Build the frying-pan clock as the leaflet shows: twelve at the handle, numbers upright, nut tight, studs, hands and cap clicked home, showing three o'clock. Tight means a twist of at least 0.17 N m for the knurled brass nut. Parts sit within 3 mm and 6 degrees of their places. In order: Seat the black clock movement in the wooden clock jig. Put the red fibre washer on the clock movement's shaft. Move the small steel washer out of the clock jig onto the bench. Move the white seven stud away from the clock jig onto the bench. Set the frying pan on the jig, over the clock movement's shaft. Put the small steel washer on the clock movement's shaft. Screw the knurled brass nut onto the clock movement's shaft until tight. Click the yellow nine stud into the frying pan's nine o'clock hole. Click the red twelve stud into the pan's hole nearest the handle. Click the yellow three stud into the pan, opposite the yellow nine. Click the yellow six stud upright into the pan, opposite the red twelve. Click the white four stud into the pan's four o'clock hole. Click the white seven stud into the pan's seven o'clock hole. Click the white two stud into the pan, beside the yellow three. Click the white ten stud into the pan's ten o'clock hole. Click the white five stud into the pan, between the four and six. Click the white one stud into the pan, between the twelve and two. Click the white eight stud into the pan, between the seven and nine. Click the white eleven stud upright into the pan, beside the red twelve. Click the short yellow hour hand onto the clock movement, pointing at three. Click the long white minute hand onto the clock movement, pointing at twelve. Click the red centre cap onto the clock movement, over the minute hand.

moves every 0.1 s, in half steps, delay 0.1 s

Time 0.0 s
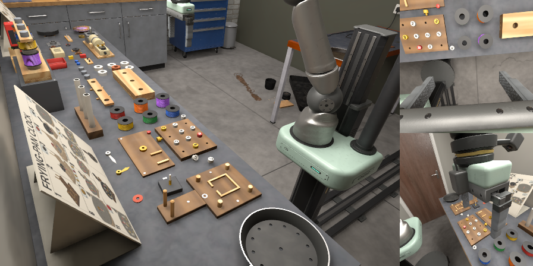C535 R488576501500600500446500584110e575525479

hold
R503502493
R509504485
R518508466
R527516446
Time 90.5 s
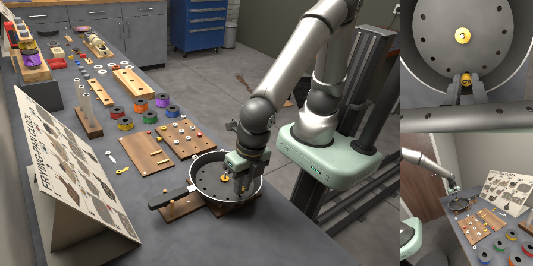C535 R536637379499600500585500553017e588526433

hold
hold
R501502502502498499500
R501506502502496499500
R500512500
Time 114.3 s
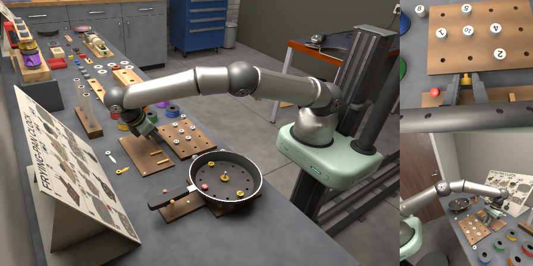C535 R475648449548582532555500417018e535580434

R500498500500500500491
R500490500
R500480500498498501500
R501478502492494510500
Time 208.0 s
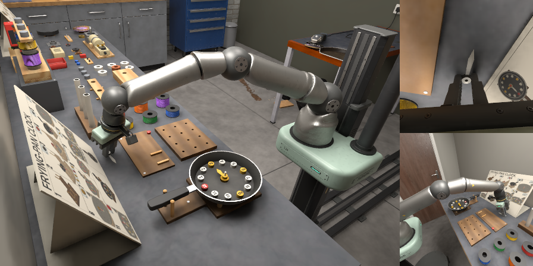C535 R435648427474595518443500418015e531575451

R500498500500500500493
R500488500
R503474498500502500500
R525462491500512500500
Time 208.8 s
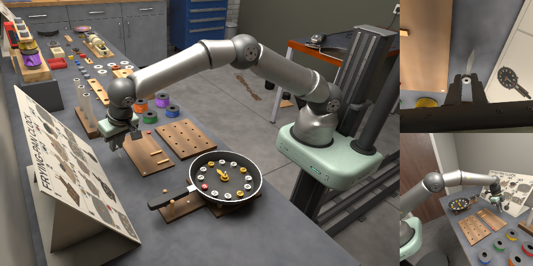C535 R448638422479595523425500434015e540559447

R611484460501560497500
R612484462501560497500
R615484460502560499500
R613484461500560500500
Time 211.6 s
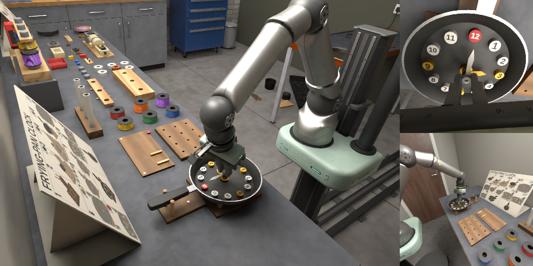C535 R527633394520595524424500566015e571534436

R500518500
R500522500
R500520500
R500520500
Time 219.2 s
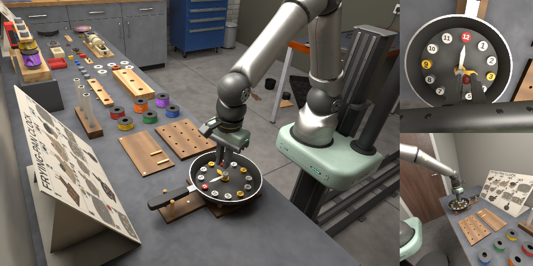C535 R526630394500600500424500565013e583524447

R506512494
hold
hold
hold
R500500500
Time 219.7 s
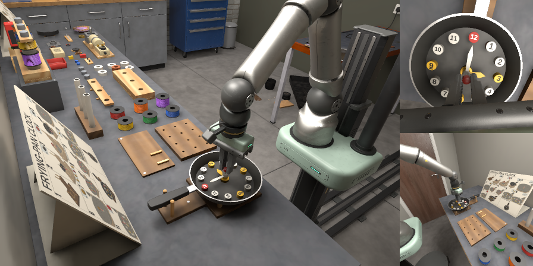C535 R527631394500600500424500565013e582524447

R500502500
hold
R500502500
R500508500
R500514500
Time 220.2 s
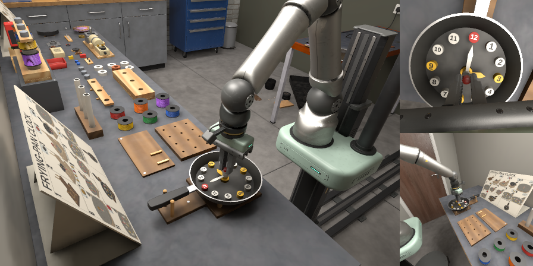C535 R527632394500600500424500565013e582524446

R500518500
R500516500
R500512500
hold
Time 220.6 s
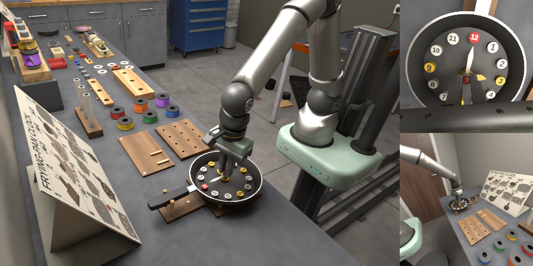C535 R527634394500600500424500565013e581525446

R500506500
R500502500
hold
R500500500
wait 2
R500500500499500498510
R500500500499500498507
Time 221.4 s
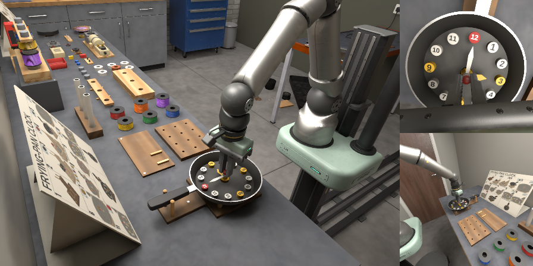C535 R527634394500600500424500565013e581525446

hold
hold
R500494500
R500480500
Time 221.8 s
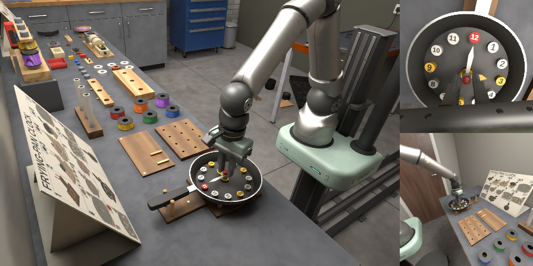C535 R527634394501600500424501565020e581525446

R502456503501500502540
R508430509501500502540
R513414513500500500540
R515410519500500500537
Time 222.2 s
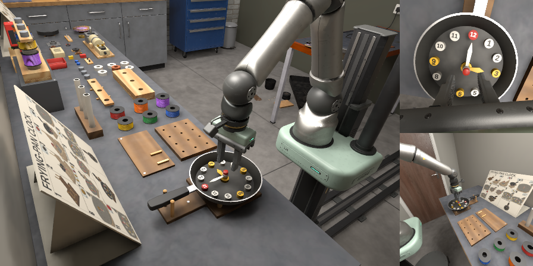C535 R528622395500600500424500565062e589521451

R515426519
R512450511
R505474504
hold
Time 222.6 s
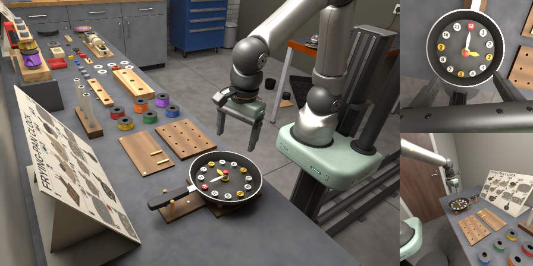C535 R531607398500600500424500565090e595518455

hold
R500500500
hold
hold
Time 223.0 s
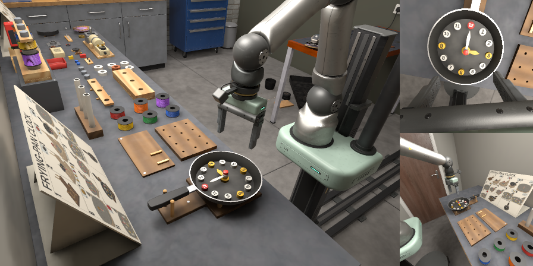C535 R531607398500600500424500565090e595518455

hold
hold
hold
hold
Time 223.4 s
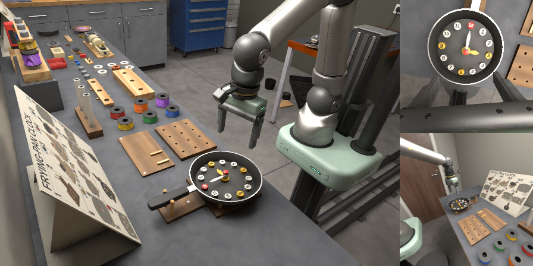C535 R531607398500600500424500565090e595518455

done
